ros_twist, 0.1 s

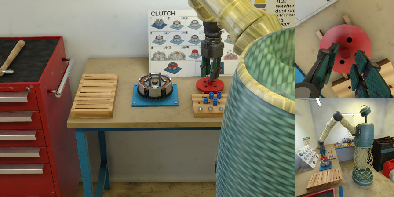R 380 -812 74, 0 1 -100, -90 44 0, 34. Base. Camera 103 688 895, 30 -80 -53, -94 -34 -3

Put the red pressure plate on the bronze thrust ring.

twist: {linear: {x: 0.000, y: 0.000, z: 0.000}, angular: {x: 0.00, y: 0.00, z: 0.00}}
gripper: {position: 0.034}
cmd_vel: {linear: {x: 0.000, y: 0.000}, angular: {z: 0.00}}
